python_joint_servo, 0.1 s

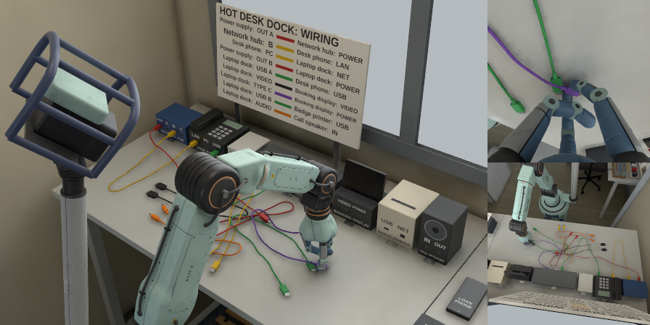R joints 8 11 98 -3 61 60, 460 -84 19, -8 -8 -99, 40 -92 4, 19, tips 0 28 102, 11 3 149, -12 4 148. Torso joints 41. Base. Camera -501 -759 1179, 59 56 -58, 65 -76 -7
arm.servo_j([0.145, 0.192, 1.715, -0.060, 1.062, 1.055])
arm.gripper.move(0.019)
arm.move_thumb(0.000, 0.028, 0.102)
arm.move_index(0.011, 0.003, 0.149)
arm.move_middle(-0.012, 0.004, 0.148)
torso.move(0.041)
base.move(0.000, 0.000, 0.000)

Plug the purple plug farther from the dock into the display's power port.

arm.servo_j([0.145, 0.188, 1.710, -0.059, 1.073, 1.053])
arm.gripper.move(0.018)
arm.move_index(-0.009, 0.001, 0.140)
arm.move_middle(0.013, 0.002, 0.134)
